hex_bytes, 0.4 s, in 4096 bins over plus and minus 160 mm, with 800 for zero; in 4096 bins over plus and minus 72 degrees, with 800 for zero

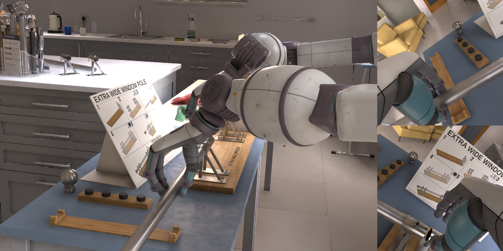R 67 364 1387, 1 100 0, -97 1 23, 36, tips 21 30 153, 34 86 155, 9 87 154. L -22 418 1018, 0 100 -1, 97 0 -24, 22, tips 21 -37 153, 33 -79 154, 9 -79 154. Base. Camera 533, 1 26 97, 100 -3 0

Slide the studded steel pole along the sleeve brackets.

800800800800800800B2E80080080080080080080080080087B800805800800800F16800800800800800800800800800800800800
